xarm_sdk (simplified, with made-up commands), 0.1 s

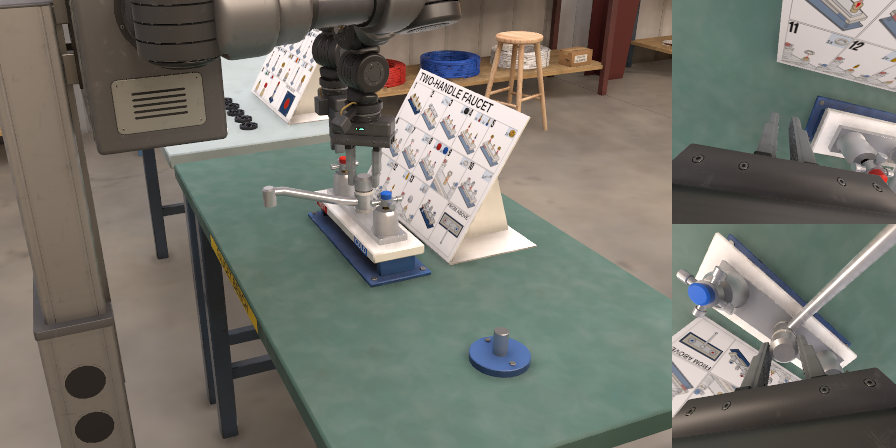R 432 61 996, 0 0 -100, -80 60 0, 35. L 470 301 983, 0 0 -100, 1 -100 0, 15. Base. Camera -68 -1150 1505, 31 85 -42, 94 -35 -2
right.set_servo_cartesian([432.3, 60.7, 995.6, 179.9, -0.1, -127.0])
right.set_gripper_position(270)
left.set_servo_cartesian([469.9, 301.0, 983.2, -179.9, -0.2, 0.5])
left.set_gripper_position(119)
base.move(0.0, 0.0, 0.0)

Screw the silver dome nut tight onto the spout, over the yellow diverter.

right.set_servo_cartesian([433.7, 60.4, 993.4, 180.1, 0.3, -129.7])
right.set_gripper_position(386)
left.set_servo_cartesian([470.4, 301.4, 982.3, -180.0, -0.2, 0.5])
